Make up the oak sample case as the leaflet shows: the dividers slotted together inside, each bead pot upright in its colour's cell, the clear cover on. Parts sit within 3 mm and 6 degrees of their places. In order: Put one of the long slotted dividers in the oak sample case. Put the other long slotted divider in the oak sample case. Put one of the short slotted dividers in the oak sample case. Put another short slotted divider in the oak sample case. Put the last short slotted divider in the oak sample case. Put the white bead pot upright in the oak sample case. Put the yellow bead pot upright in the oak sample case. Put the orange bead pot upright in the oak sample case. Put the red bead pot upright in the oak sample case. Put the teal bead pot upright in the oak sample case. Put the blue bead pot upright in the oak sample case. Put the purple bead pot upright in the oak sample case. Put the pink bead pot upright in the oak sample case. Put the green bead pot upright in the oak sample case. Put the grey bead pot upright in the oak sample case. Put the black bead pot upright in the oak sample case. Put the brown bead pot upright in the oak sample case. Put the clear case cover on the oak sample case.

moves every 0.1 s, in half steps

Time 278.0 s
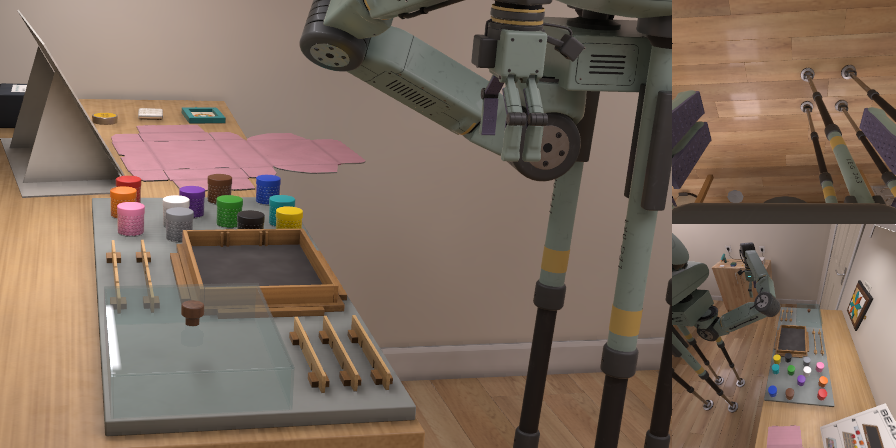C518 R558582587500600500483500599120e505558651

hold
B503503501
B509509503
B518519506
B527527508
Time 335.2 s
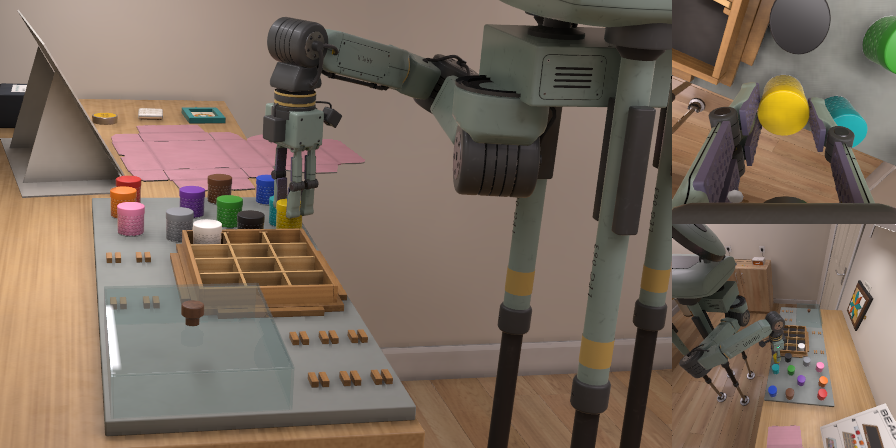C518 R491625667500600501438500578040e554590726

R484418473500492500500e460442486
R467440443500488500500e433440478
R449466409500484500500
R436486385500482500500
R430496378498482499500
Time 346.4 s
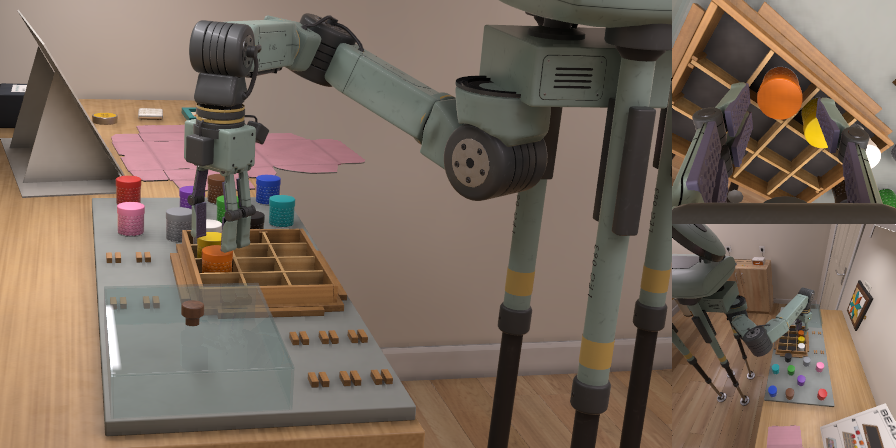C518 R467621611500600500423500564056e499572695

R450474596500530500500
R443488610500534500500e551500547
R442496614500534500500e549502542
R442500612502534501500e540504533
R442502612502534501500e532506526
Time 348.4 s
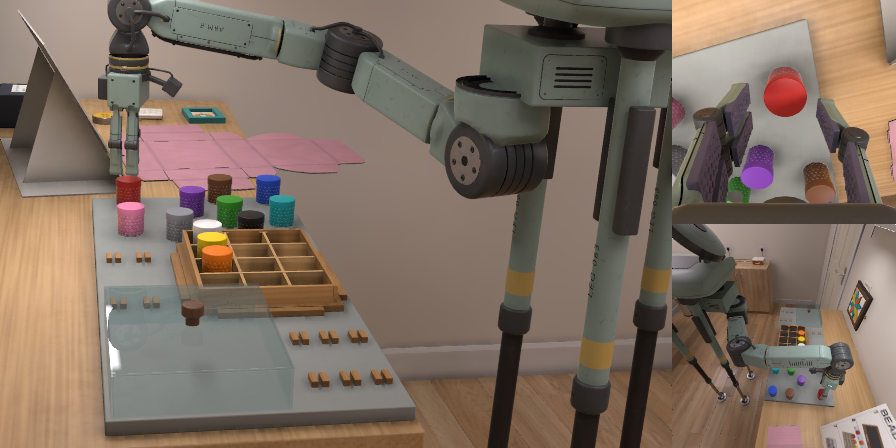C518 R423623698500600500504500600056e511578707

R500516500
R501530503
R501538503
R500534500
R501522498
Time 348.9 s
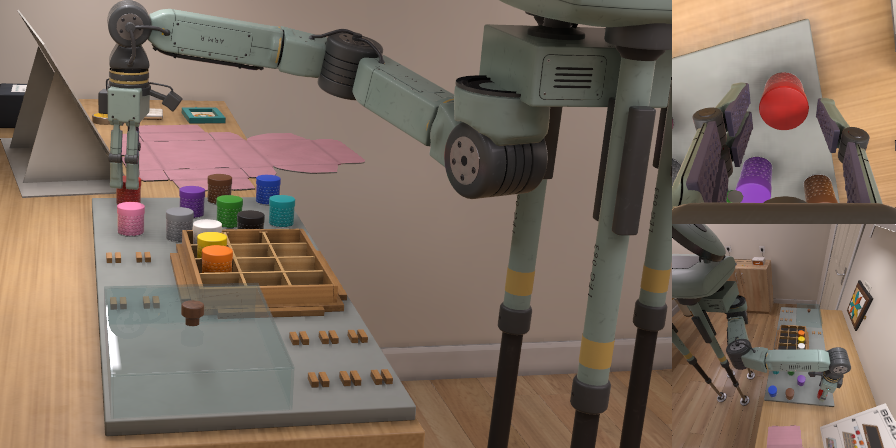C518 R423629698500600501504499600056e511581708

hold
hold
hold
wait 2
R499500502
hold
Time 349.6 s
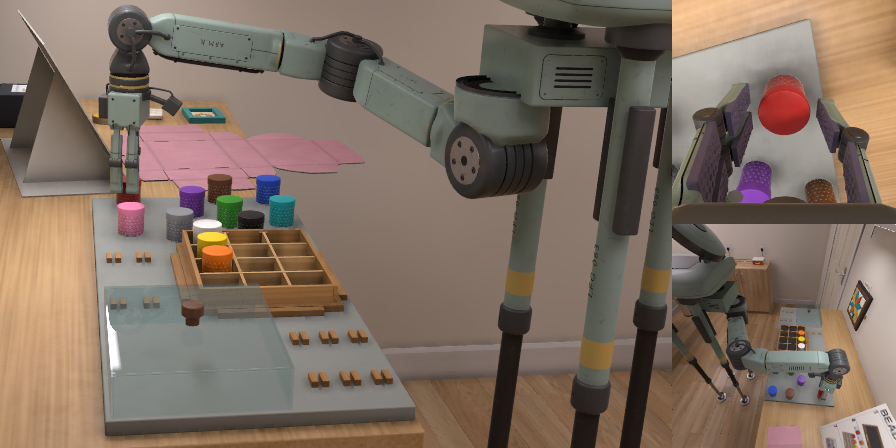C518 R423631698500600501504499600056e512582709

hold
hold
R502500501499500502460
R502500501499500502460
R500500500500500500460
R498500499500500500460
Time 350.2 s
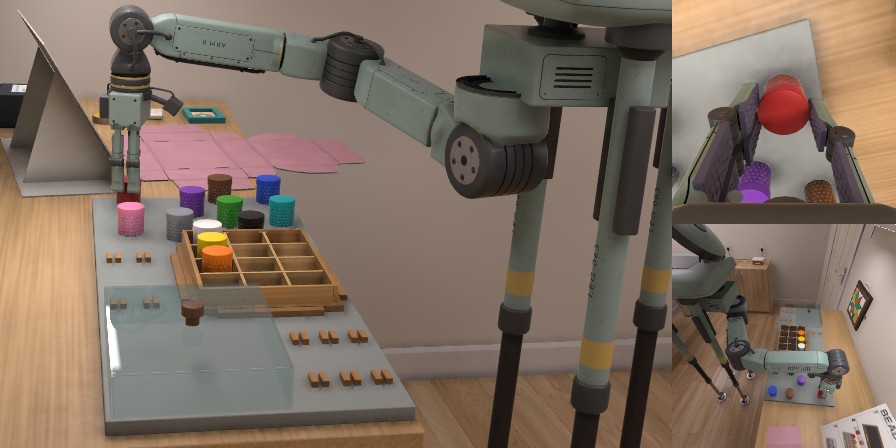C518 R423631698499600500504500600041e512582709

R500500500500500500460
hold
R500480500
R500444500500496500500
R503418493500492500500
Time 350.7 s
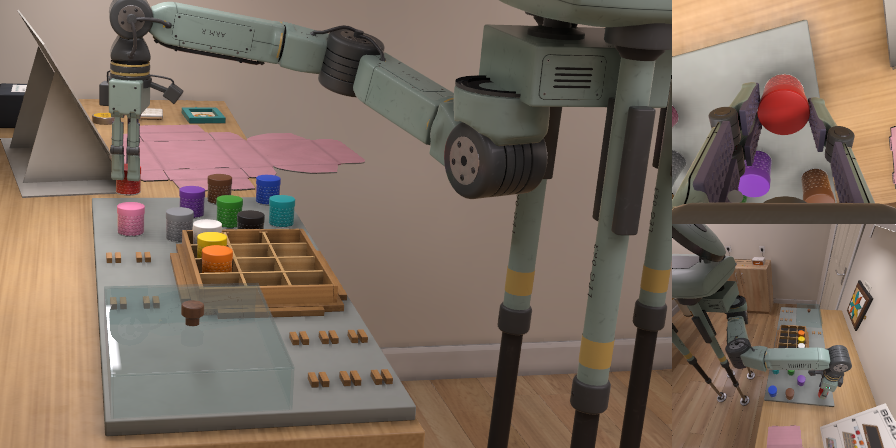C518 R423623698499600500502500600040e512579708

R510418478500486500500
R522438451501480498500
R539460414501474498500
R551482393500472500500
R557494385498472499500
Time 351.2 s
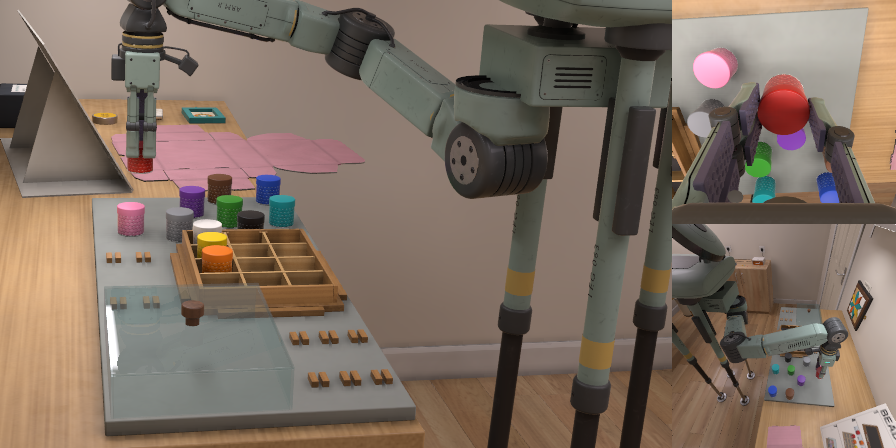C518 R432611679499600501481499598040e515572708

R557500383497472497500
R556500382497472497500
R557500379498470499500
R556500382498472499500
R556500381498470499500e477488478
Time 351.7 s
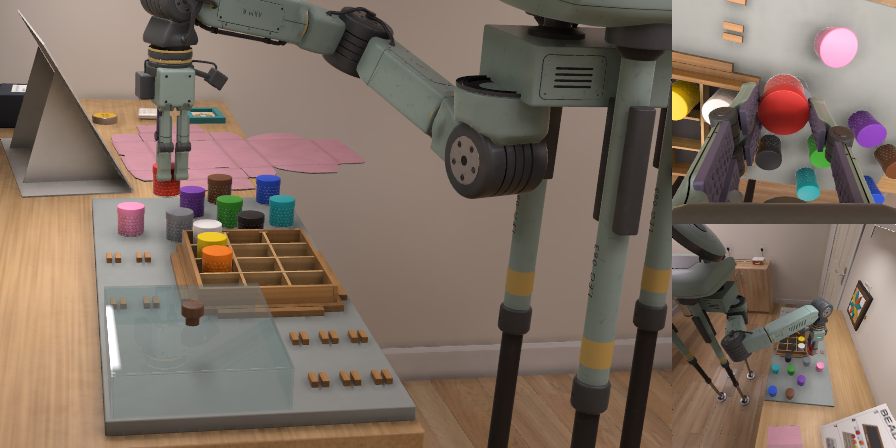C518 R445611651499600501459499591040e514571707

R555500380499470497500e469486471
R556500381499472497500e463488466
R556500382498472499500e459490459
R556500382498472499500e455490453
R554502382498472499500e451490445
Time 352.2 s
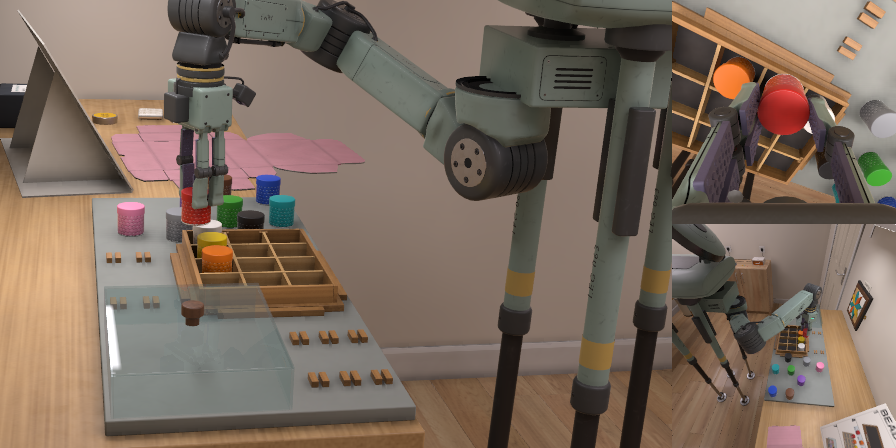C518 R461611617500600501434499575040e504567697

R554504382498470499500e448488437
R554510386498472499500e449492433
R543526410498478499500e458502443
R527546446498486499500e471516467
R510546478498492499500
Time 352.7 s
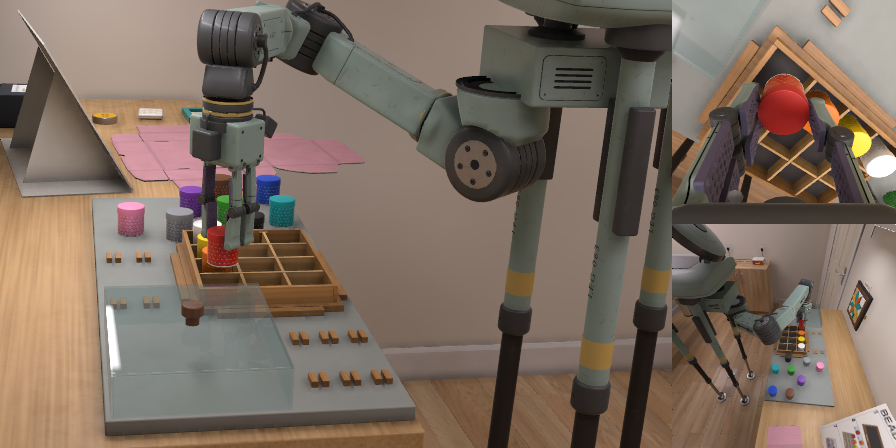C518 R472618595500600500421500561040e493566682

R502530495
hold
R500502500
hold
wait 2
R497514501
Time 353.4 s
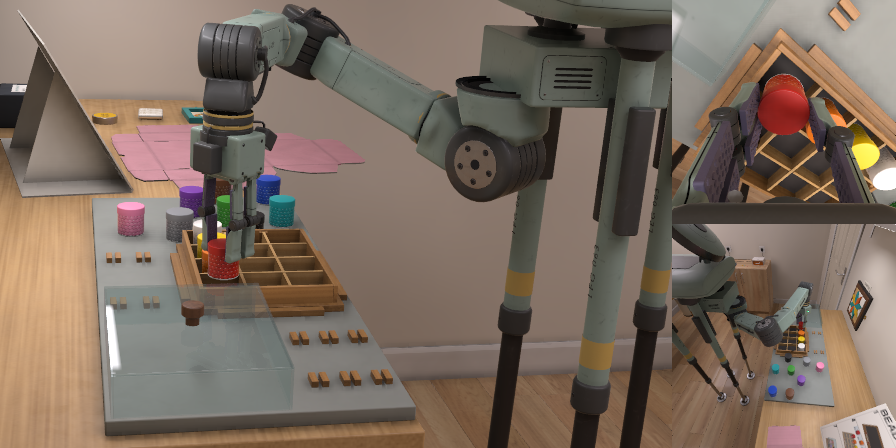C518 R472621594500600500420500560040e492568682

R497526501
R499530502
R500526500
R500520500
R500514500
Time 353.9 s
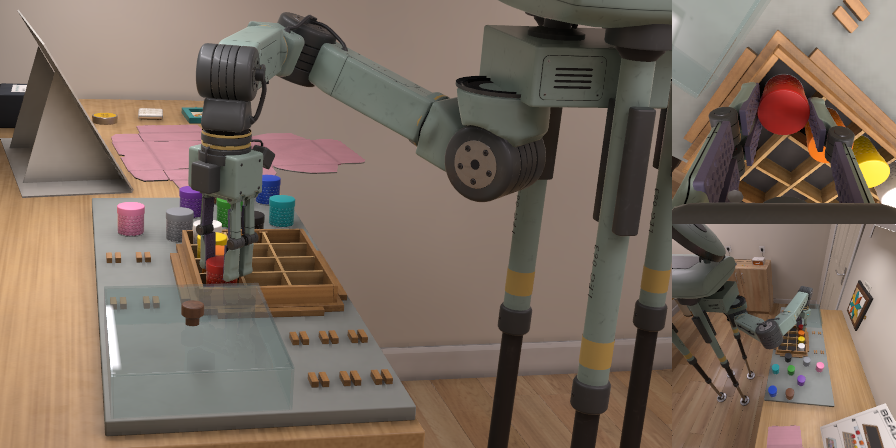C518 R472627595500600500420500561040e491572683

hold
hold
hold
R500500500500502500516
hold
R500500500500500500500
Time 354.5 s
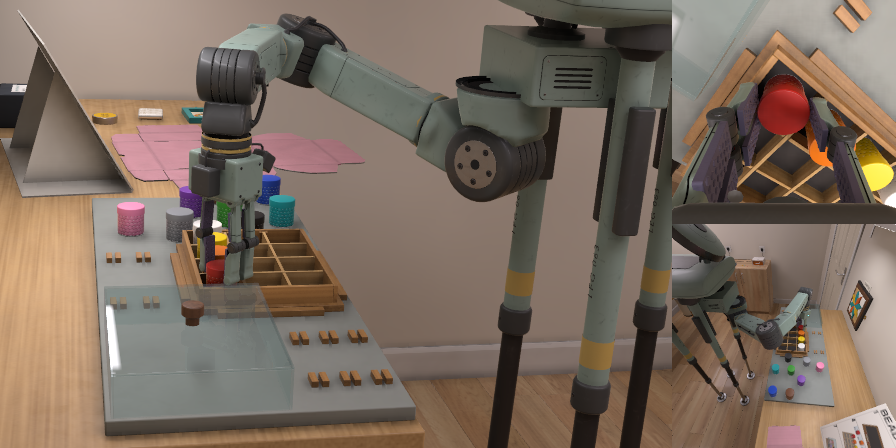C518 R472628595500600500421500561043e491572683

hold
hold
hold
R500484500
R501454503
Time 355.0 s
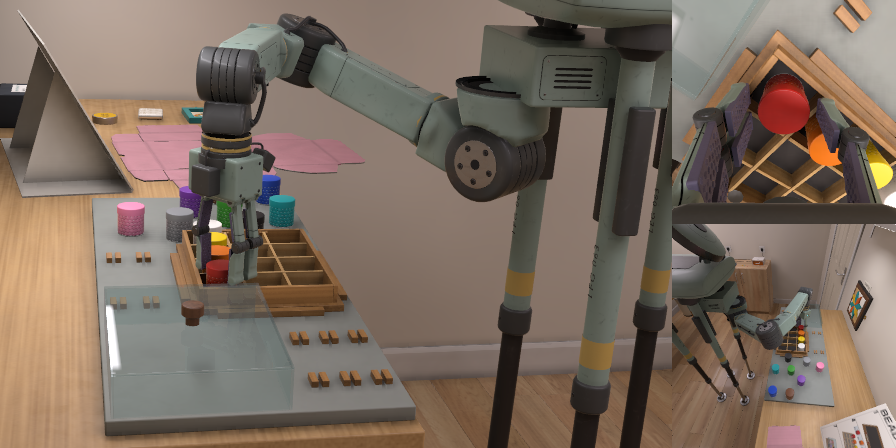C518 R472628595500600500421500561056e491571683

R505442527500506500500
R510454564500512500500
R517474598500516500500
R521488619500520500500e586506596
R523496629500522500500e599512597
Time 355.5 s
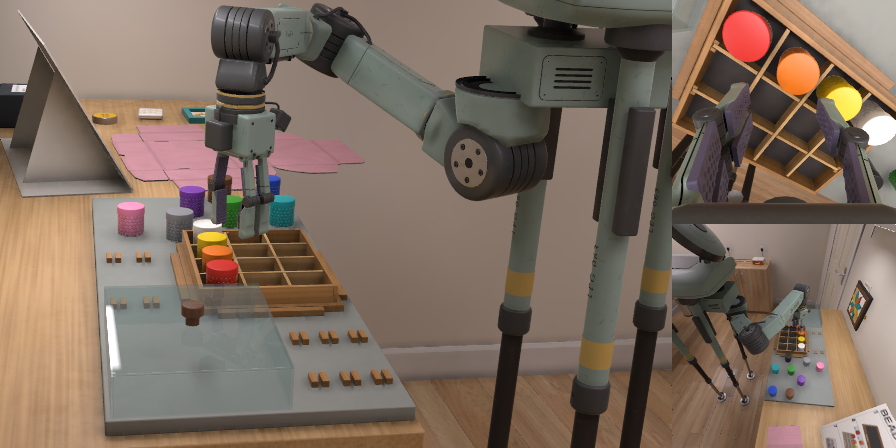C518 R475617613499600499428500569056e504569698

R523500629501520498500e603520588
R524502632501520498500
R523502629501522498500
R522500631503522499500
R523500629503522499500e614528549
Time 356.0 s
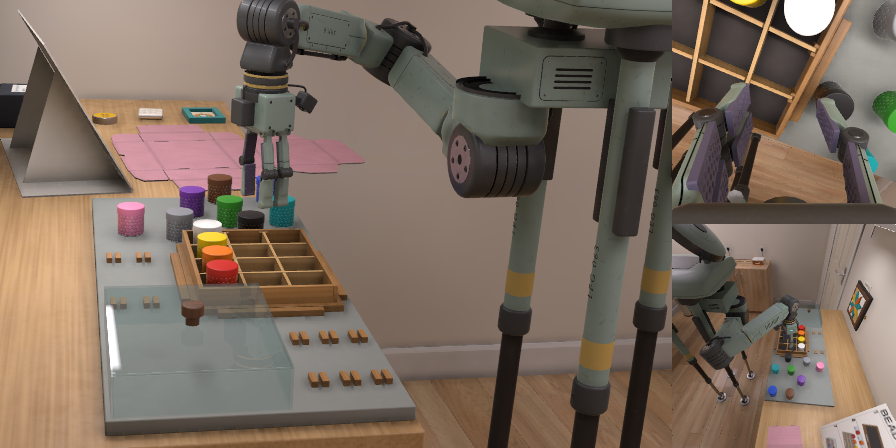C518 R481617647499600499443500582056e533577719

R524502632503522499500e612528538
R524504632501522498500e617514527
R520514617501518498500e608496514
R516528600503516499500e589500507
R510532566503512499500
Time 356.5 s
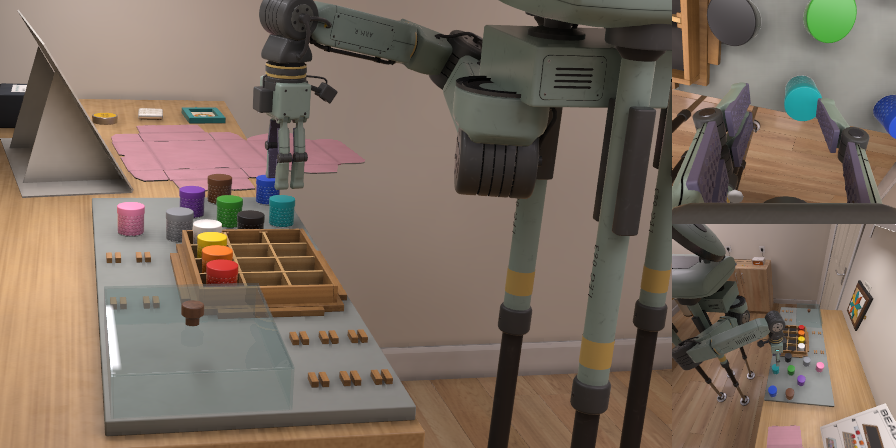C518 R487620679500600499458501591056e561581725

R504522530502508501500
hold
hold
hold
hold
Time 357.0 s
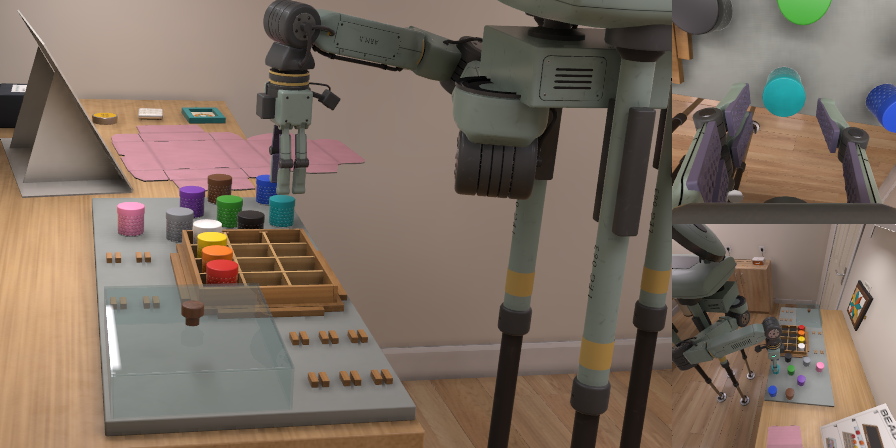C518 R487623683499600500461500592056e564583725

R500516500
R500530500501500498500
R500538500
R500536500
R500522500
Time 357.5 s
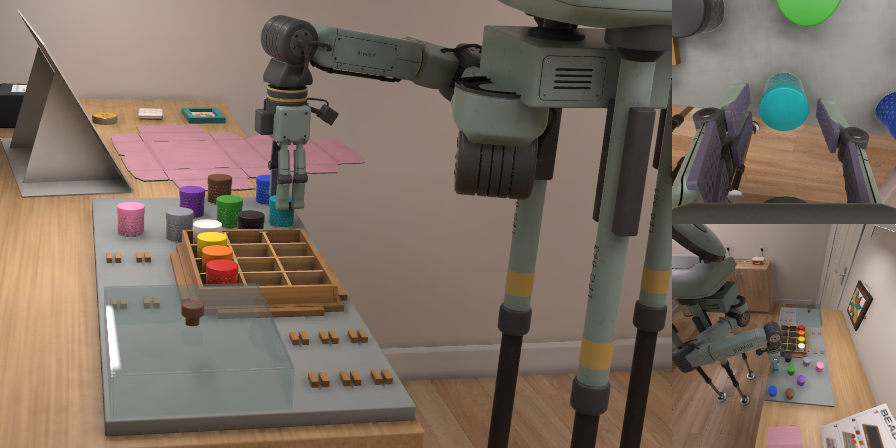C518 R487630683500600500461500592056e564586726

hold
hold
hold
R500500500500500500460
R500500500500500500460
R500500500500500500460
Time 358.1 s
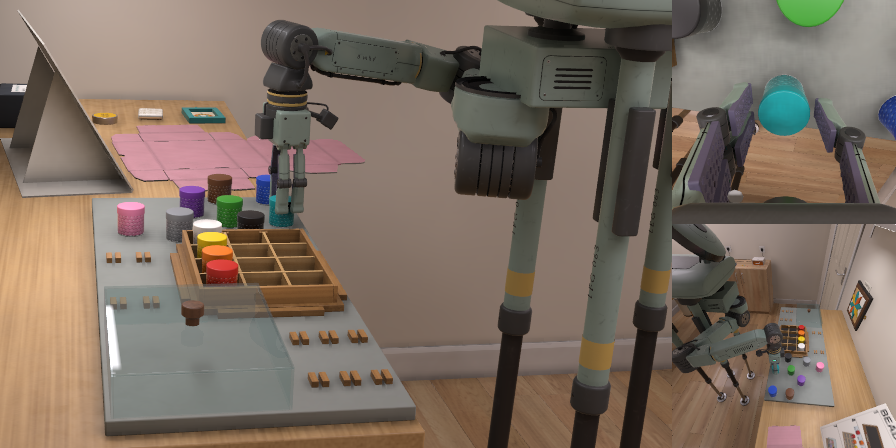C518 R487631683500600500461500592052e564587726

R500500500500500500460
R500500500500500500460
R500500500500500500490
R500500500500500500490
R500500500500500500490
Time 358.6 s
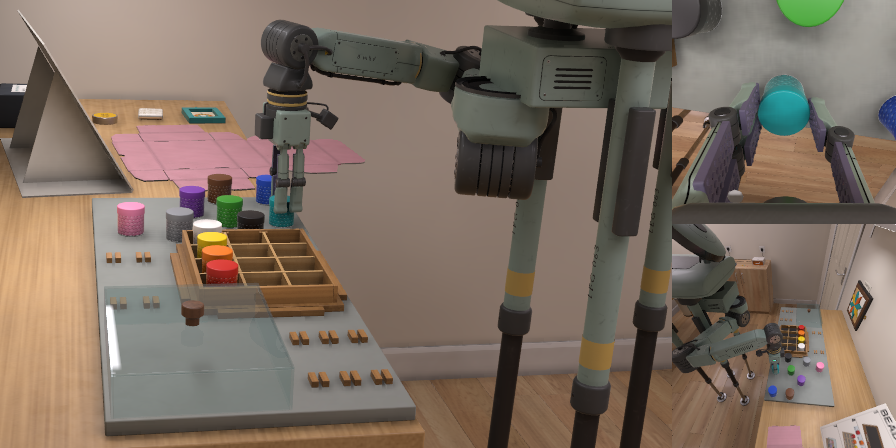C518 R487631683500600500461500592040e564587726

R500480500500498500500
R500446500500496500500
R499422493500490500500
R496420480500482500500
R488436453500474500500
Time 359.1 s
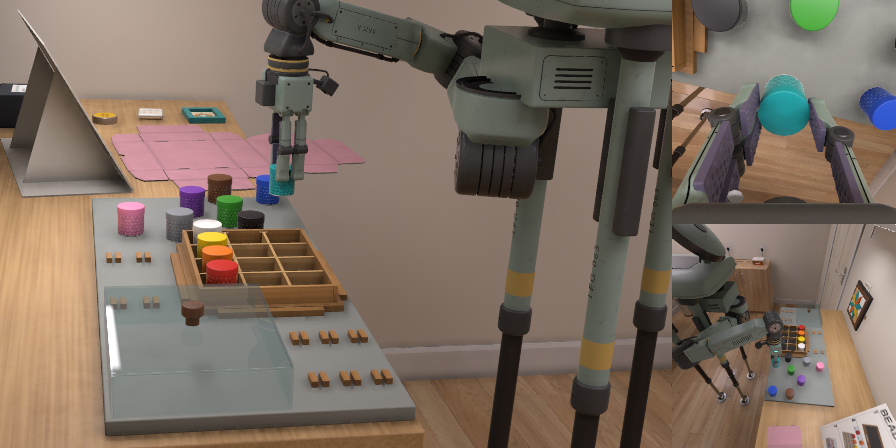C518 R487617681500600500455499589040e562580725

R477458415498468499500
R472482388500466500500
R469494376500466500500
R470504379500466500500e392476466
R471512381498466499500e395482461
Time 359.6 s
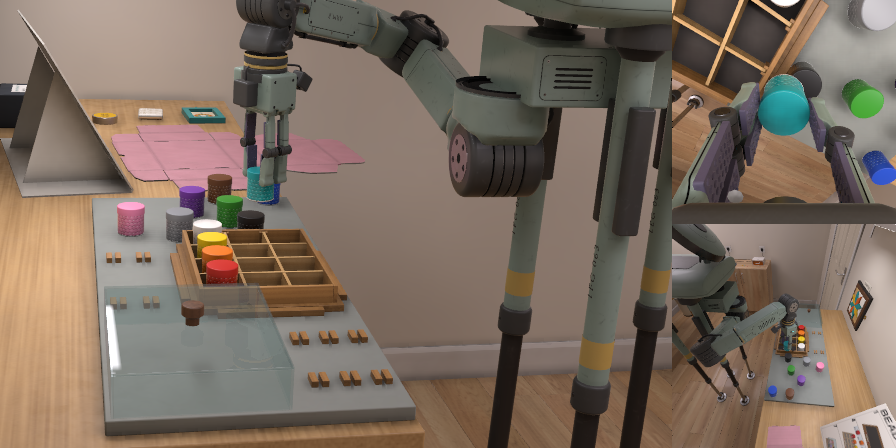C518 R480612654500600501430499572040e537573719

R477528406497472501500e418496467
R485546445497482501500e452516485
R494544480497490501500e481522498
R498528495
R498510499
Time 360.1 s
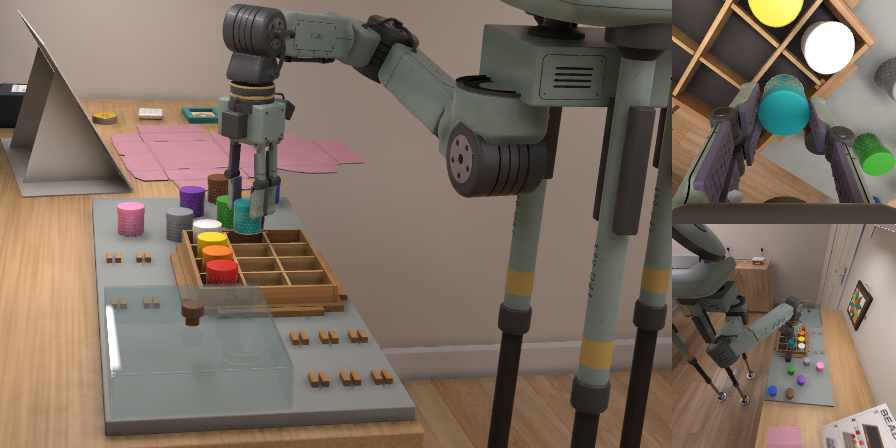C518 R476620640500600500420500560040e525575715

hold
R500500500
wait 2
R500514500
R500530500500502500500
R500532500
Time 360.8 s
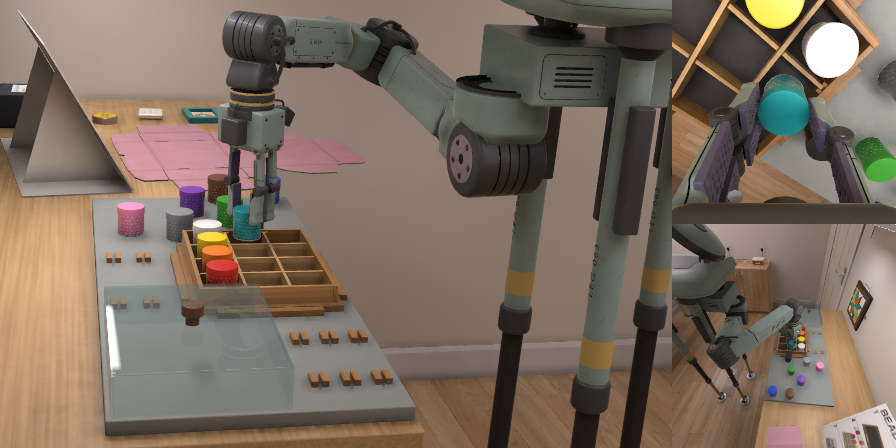C518 R476624640500600500421500561040e525576715

R502526501
R500518500
R500514500
hold
hold
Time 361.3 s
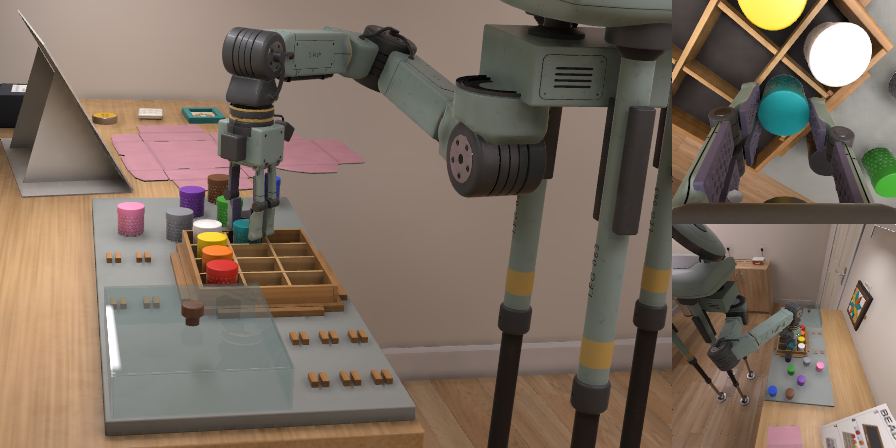C518 R476628640500600500421500561040e525579716

hold
R500500500500500500516
hold
hold
hold
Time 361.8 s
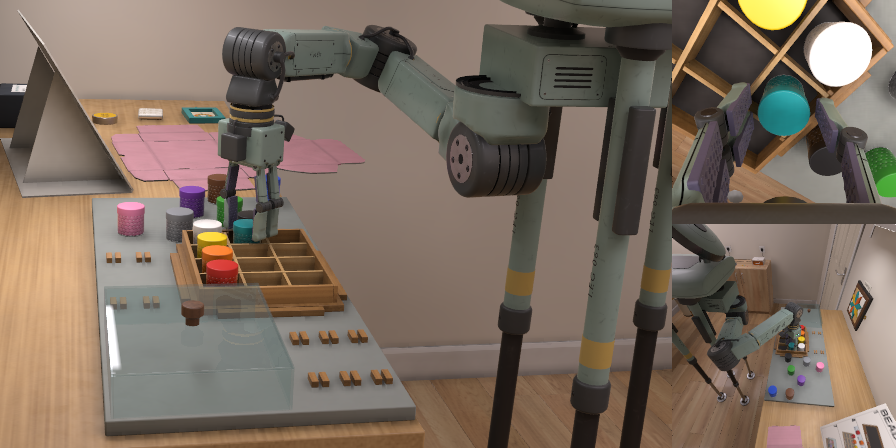C518 R476628640500600500421500561055e525579716

hold
hold
R499496502
R500474504500502500500
R500454513500508500500
R503454547500518500500
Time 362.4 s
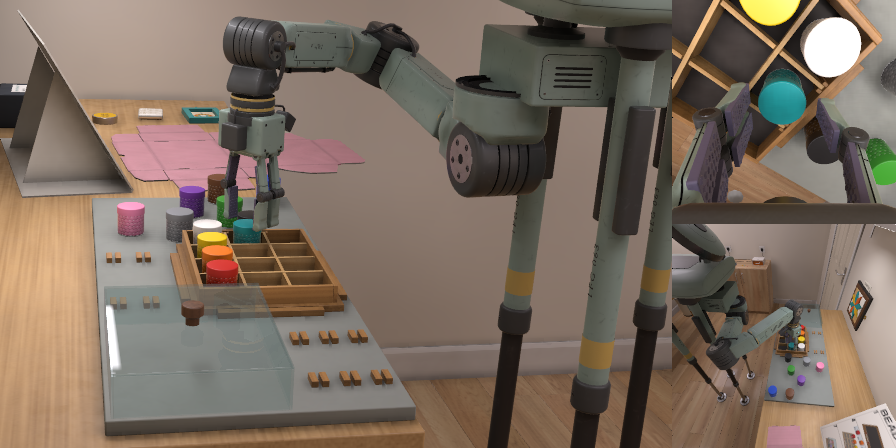C518 R476623641500600500422500563056e526577716

R504470583500530500500
R505484610500538500500e589502532
R505494619501538498500e591504528
R505500623501540498500e589508523
R504500621502540501500
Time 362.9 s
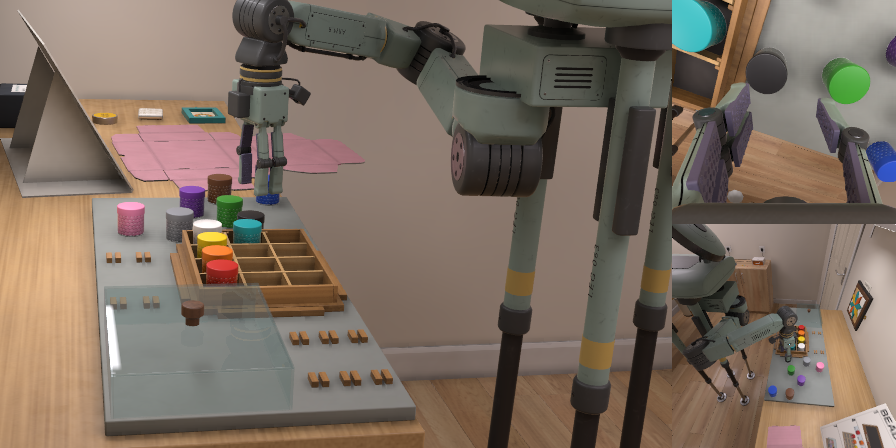C518 R478619669500600499446501584056e547577723

R505500623502542501500
R506500621502540501500
R505504623501540498500
R506506617501540498500
R505514605503536499500e537504501
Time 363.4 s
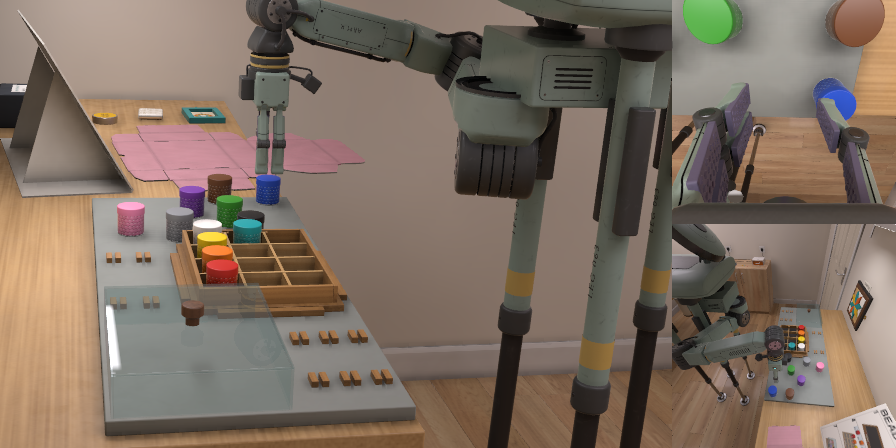C518 R479619701500600499480501598056e563581725

R504520583502530501500e526506501
R502518549502518501500e515504500
R500510515502506501500
R497504501
R498502499
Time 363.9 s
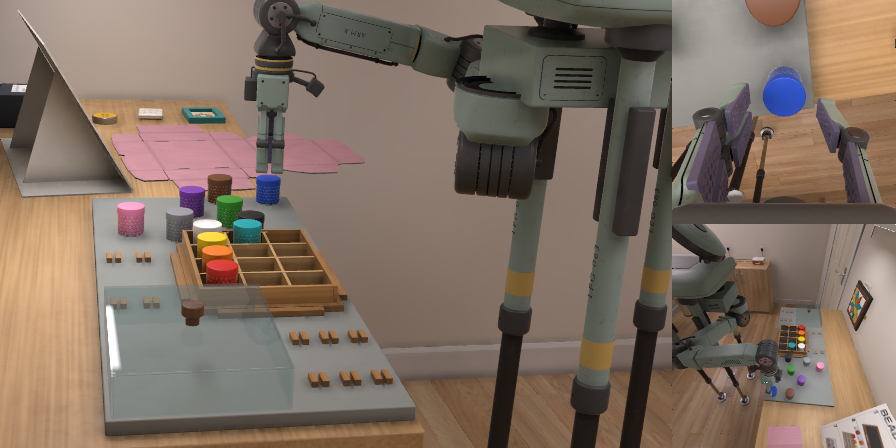C518 R480623712500600500495500600056e567582725

hold
hold
R501514498
R501530498
R500538500500502500500
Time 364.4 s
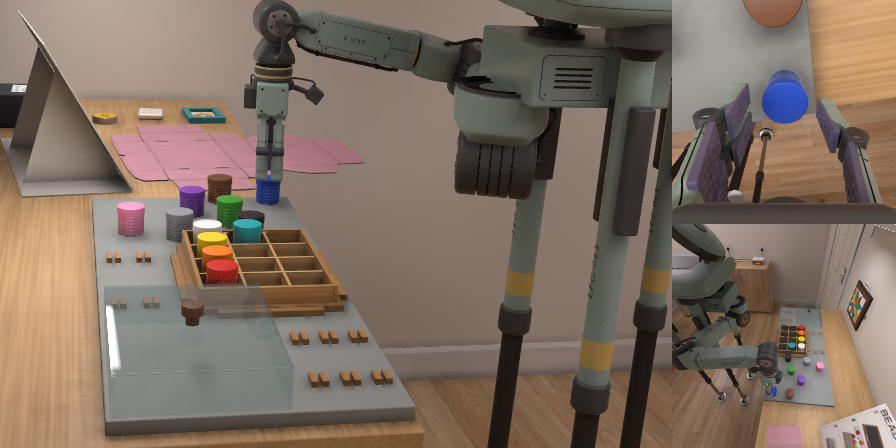C518 R480627712500600500495500600056e567584726

R500534500
R500522500
hold
R500500500
hold
R500500500500500500460
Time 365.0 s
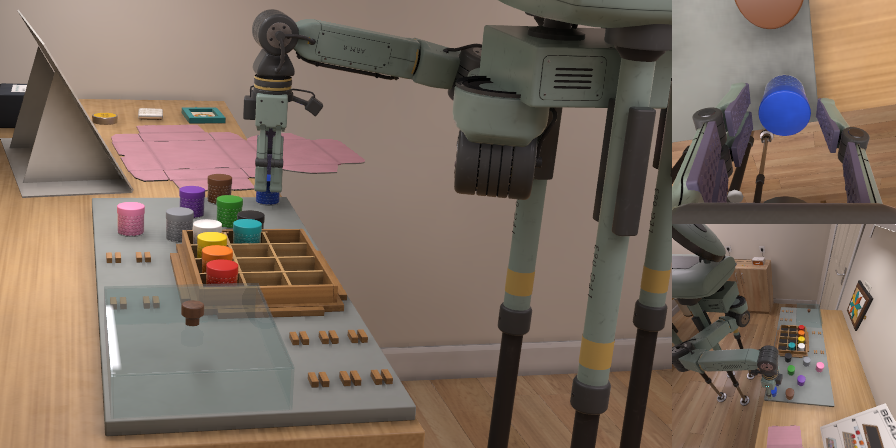C518 R480631712500600500496500600056e568586726

R500500500500500500460
R500500500500500500460
R500500500500500500460
R500500500500500500460
R500500500500500500490
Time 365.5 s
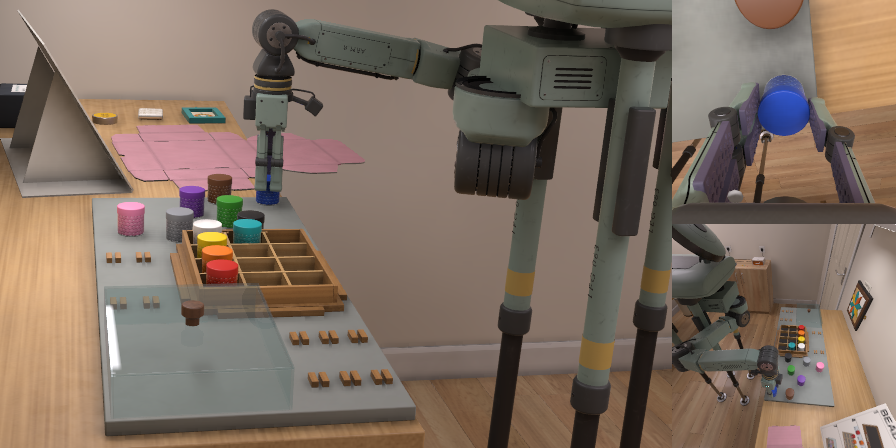C518 R480631712500600500496500600040e568586726

R500494500500498500490
R500462500500496500490
R501428498500494500500
R500416485500488500500
R500426467500480500500e477478496
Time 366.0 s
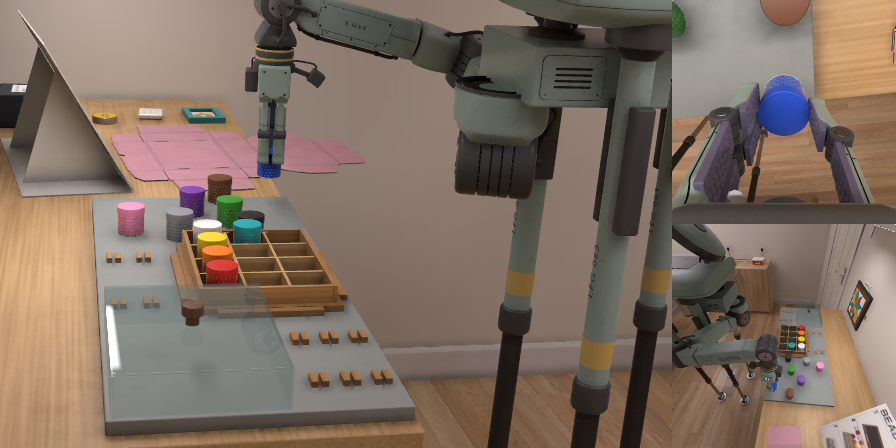C518 R480619711499600500490500600040e566580725

R499450429501472498500e481468494
R499472392500468500500e476458489
R499488372500466500500e467468491
R500496368498466499500e452484494
R499500372498468499500e442486491
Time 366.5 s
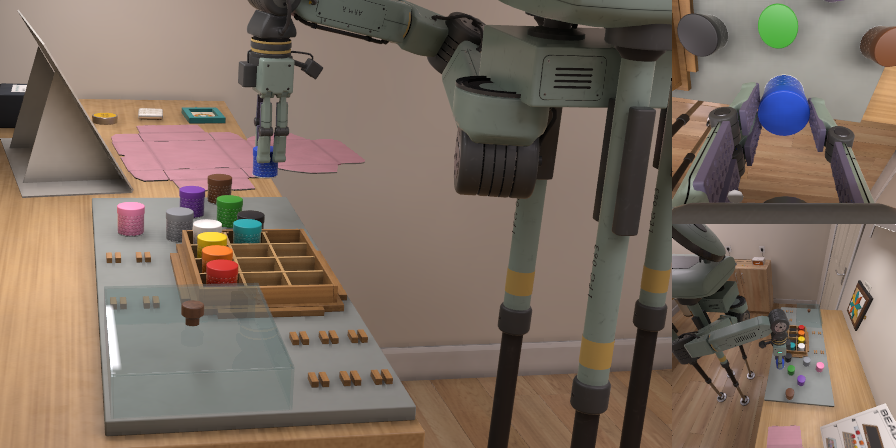C518 R480611681500600501460499592040e558573723

R500502368498466499500e433484487
R500502370498466499500e419494485
R500500370498466499500e409500483
R500500370498466499500e403492471
R500502370498468499500e402482460
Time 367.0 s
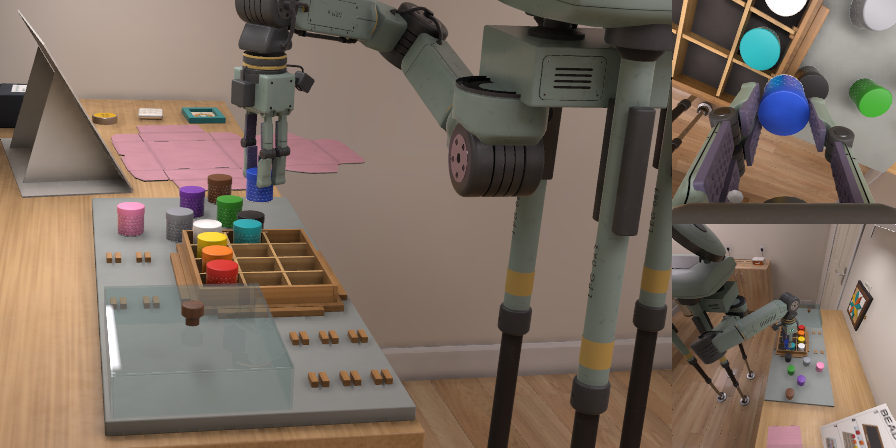C518 R480611647500600501434499575040e536570718

R499508372497468501500e402482451
R500518384497470501500e411486449
R500536423497478501500
R500548461498486499500
R500540487
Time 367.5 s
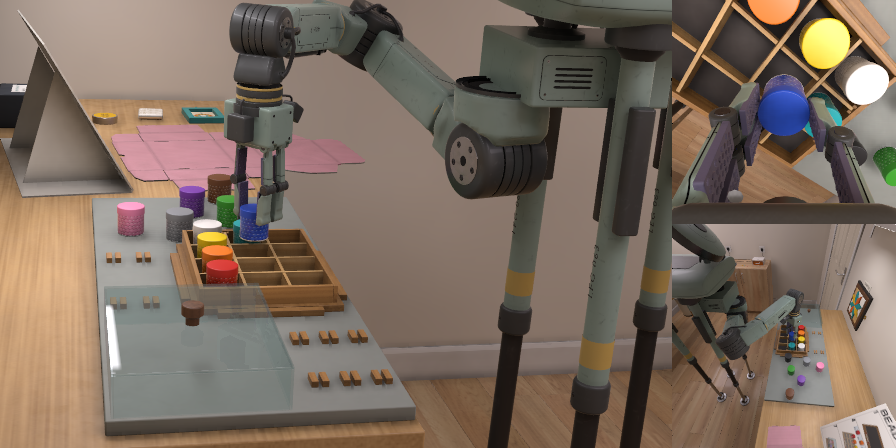C518 R480619626500600500420500560040e517568708

R500520496
hold
hold
hold
R499514502
R499528502501502503500
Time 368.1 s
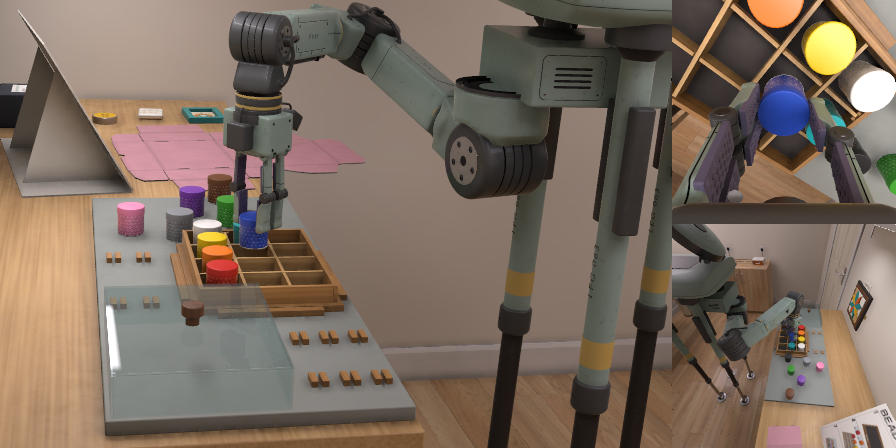C518 R480622626500600500420500560040e516570708

R499534502
R500528500
R500518500
R500512500
R500506500
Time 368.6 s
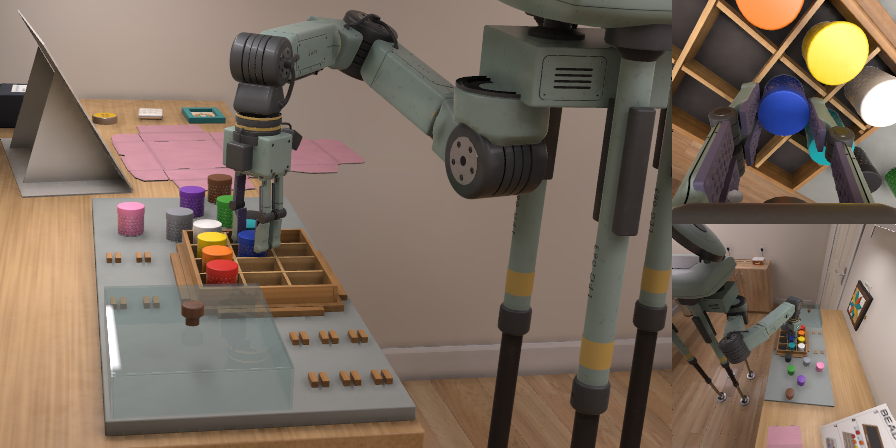C518 R479628626499600500421499561040e516573709

hold
hold
R500500500500500500516
hold
hold
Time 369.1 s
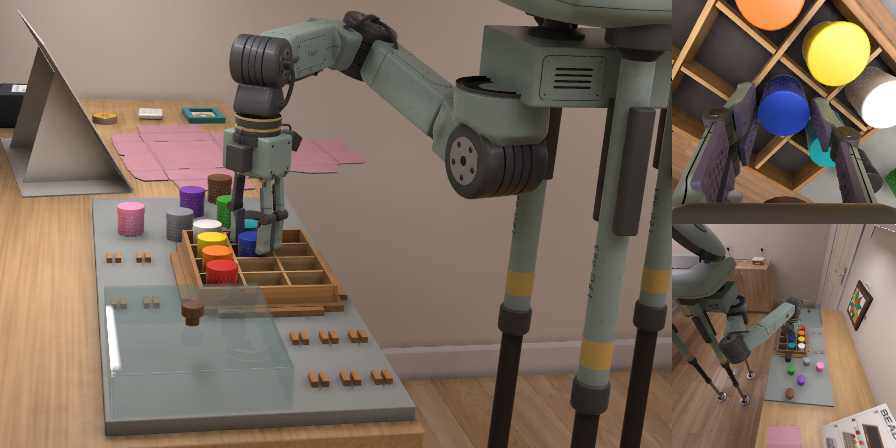C518 R479628626499600500421499561047e516573709

hold
hold
hold
R499486502
R498458504500504500500
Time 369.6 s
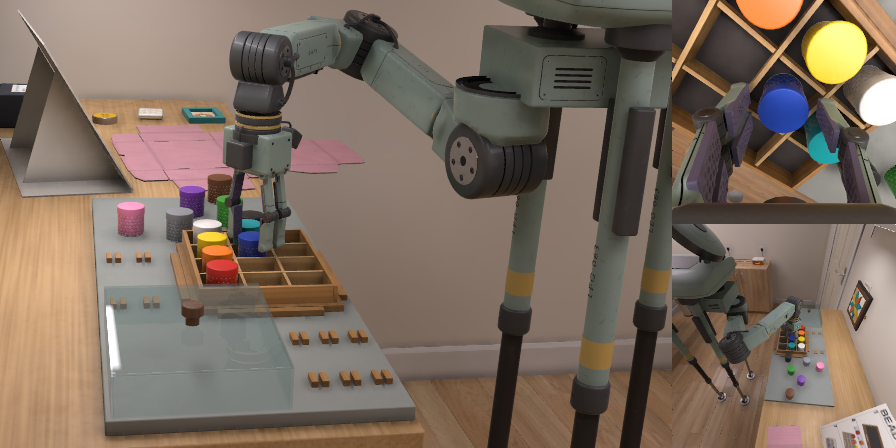C518 R479626626499600500421499561056e516572709

R488444525500512500500e524476506
R471452559500522500500e542482519
R458470588500528500500e554498531
R450486605500532500500e552508530
R449496608500532500500e548510526
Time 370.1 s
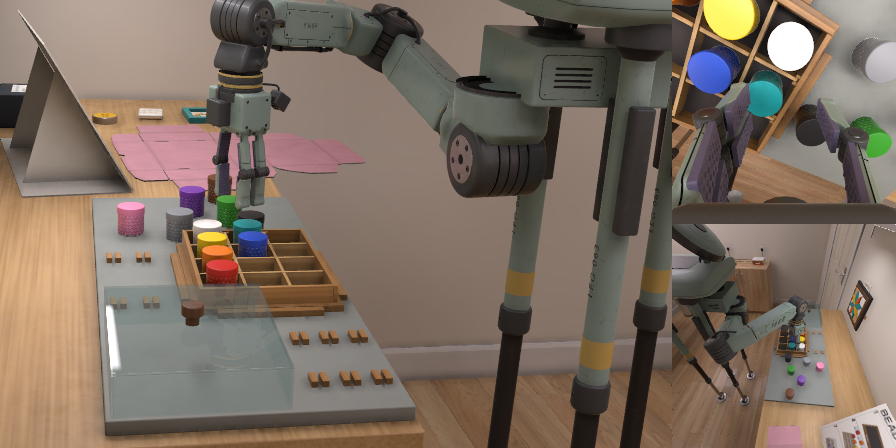C518 R471617643499600500435500576056e526570714

R449500608500532500500e539508520
R449502608500534500500
R448502610502534501500
R448504610502534501500
R449506608502534501500
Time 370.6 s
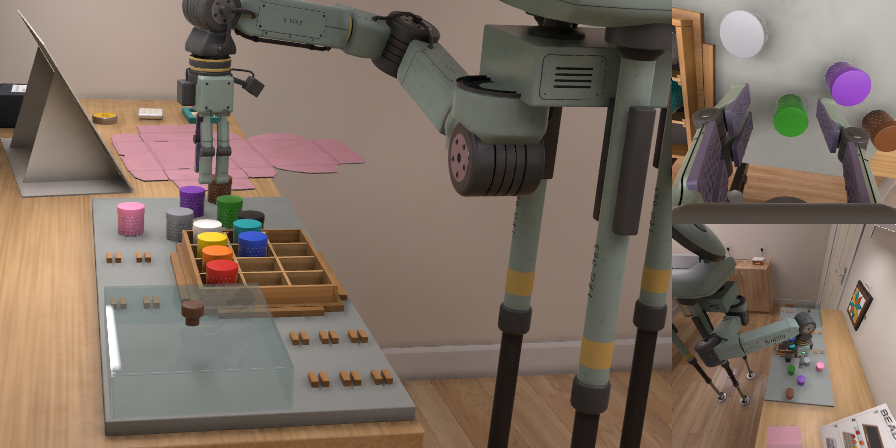C518 R456617675500600499464501593056e534573718

R455514594502530501500
R466528570502522501500
R479530541502514501500
R490522517
hold
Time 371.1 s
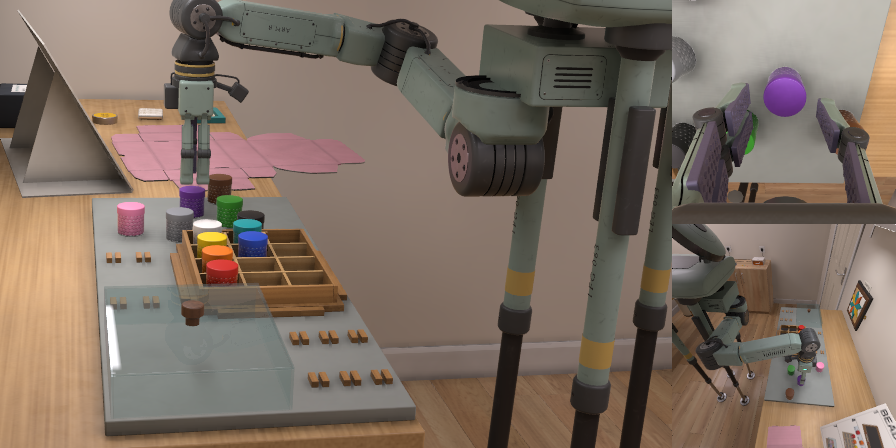C518 R450623688500600500478500597056e534576719

R501504498502500501500
hold
R500500500
hold
R500508500
R502522501
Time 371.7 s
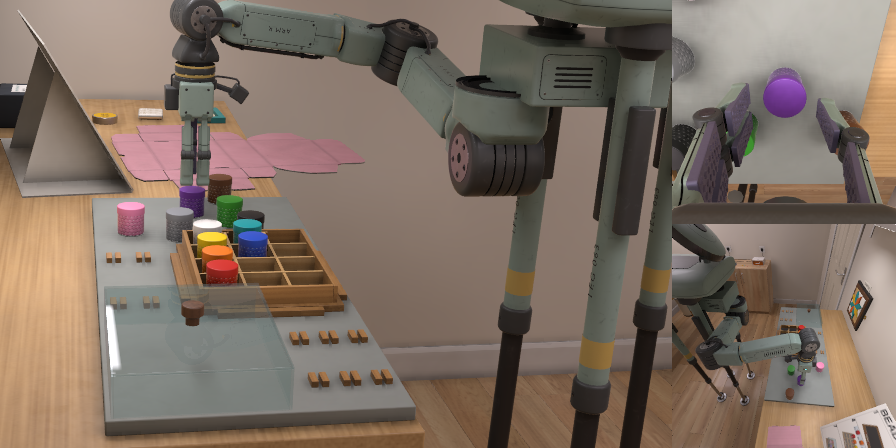C518 R450623688500600500478500597056e534576719

R501534503
R499536502
R500528500
R500514500
hold
